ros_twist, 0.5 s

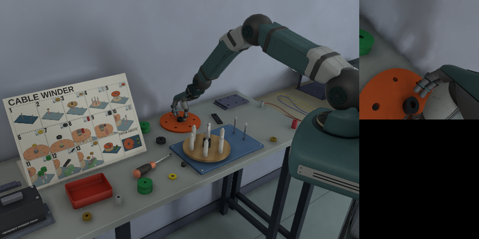R 699 -254 37, 0 0 -100, 92 -39 0, 45, tips 15 17 124, 24 77 125, 6 77 125. Base. Camera 41 937 787, 42 -76 -49, -86 -50 3

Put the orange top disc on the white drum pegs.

twist: {linear: {x: 0.001, y: 0.000, z: -0.020}, angular: {x: 0.00, y: 0.00, z: 0.00}}
gripper: {position: 0.045}
thumb: {thumb_x: 0.000, thumb_y: 0.000, thumb_z: 0.000}
index: {index_x: 0.000, index_y: 0.000, index_z: 0.000}
middle: {middle_x: 0.000, middle_y: 0.000, middle_z: 0.000}
cmd_vel: {linear: {x: 0.000, y: 0.000}, angular: {z: 0.000}}
